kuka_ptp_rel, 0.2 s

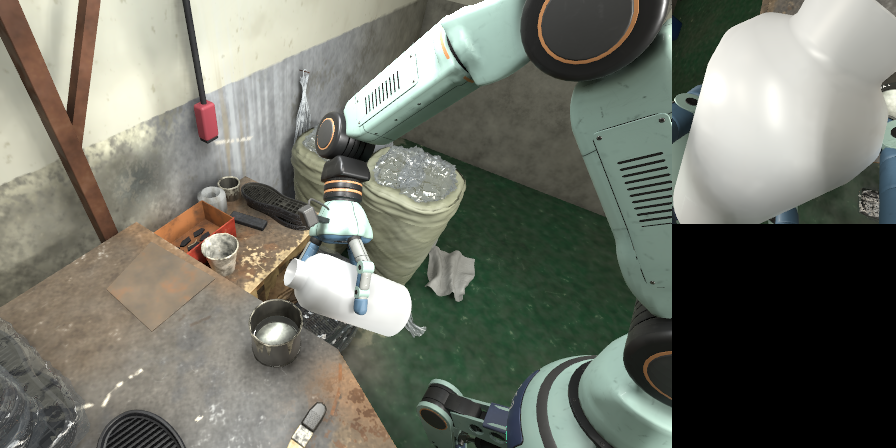R joints 6 25 105 39 81 4, 352 114 137, -43 66 -62, 66 -24 -71, 77, tips 0 -60 146, 30 20 145, -36 25 146. Torso joints 152. Camera 216 416 610, 33 -64 -69, -84 -53 9

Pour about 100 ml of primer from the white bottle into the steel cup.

PTP_REL {A1 -0.19, A2 0.68, A3 -0.15, A4 -0.18, A5 -0.56, A6 0.34}
GRIP(61.6)
